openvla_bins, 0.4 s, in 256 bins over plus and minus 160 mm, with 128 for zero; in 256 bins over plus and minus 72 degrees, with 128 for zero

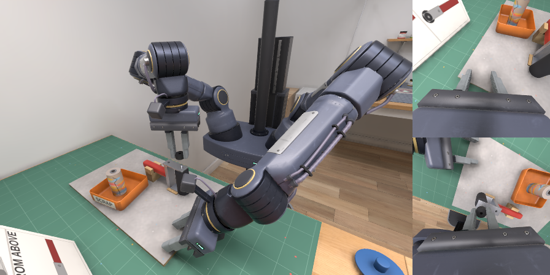R -69 40 487, 4 89 45, -99 -2 12, 22. L -71 212 411, -70 53 48, 24 -45 86, 44. Base. Camera 396, -4 -89 -45

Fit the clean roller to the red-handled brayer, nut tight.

128 145 136 128 128 128 1 128 128 128 128 128 128 102 128 128 128
